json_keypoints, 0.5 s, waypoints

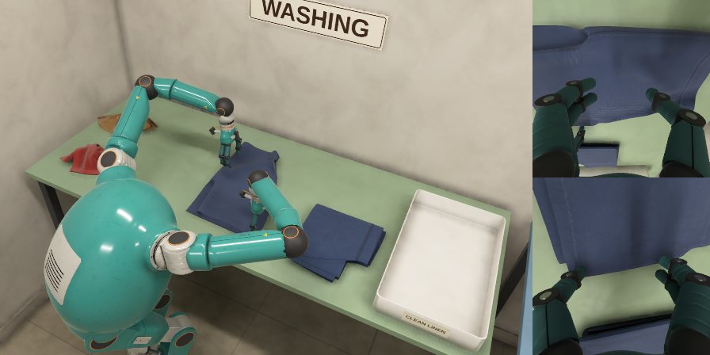R 477 -117 27, 15 8 -99, 88 45 17, 99, tips 0 -58 145, 12 58 147, -12 58 147. L 536 164 112, 9 -10 -99, 89 45 4, 69, tips 0 44 146, 12 -43 147, -12 -43 146. Base. Camera -259 -1078 1297, 46 59 -66, 81 -59 3
{"right": {"points": [459.8, -126.7, 145.8, 425.2, -144.2, 17.6, 529.6, -90.6, 37.4], "thumb": [0.0, -58.2, 145.4], "index": [11.5, 58.2, 146.8], "middle": [-11.5, 57.6, 146.8]}, "left": {"points": [525.1, 176.1, 231.3, 575.5, 184.7, 113.9, 495.9, 144.3, 110.7], "thumb": [0.0, 43.8, 145.6], "index": [11.5, -42.8, 146.7], "middle": [-11.5, -42.6, 146.4]}, "base": [0.0, 0.0, 0.000]}

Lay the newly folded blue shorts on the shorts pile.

{"right": {"points": [464.9, -121.8, 177.7, 428.1, -140.9, 50.0, 533.9, -86.4, 68.1], "thumb": [0.0, -59.5, 144.7], "index": [11.5, 58.1, 146.8], "middle": [-11.5, 57.9, 146.8]}, "left": {"points": [483.4, 182.0, 223.4, 525.2, 198.6, 103.5, 445.4, 158.1, 103.5], "thumb": [0.0, 43.6, 145.5], "index": [11.5, -43.3, 146.7], "middle": [-11.5, -42.1, 146.4]}, "base": [0.0, -0.1, 0.000]}
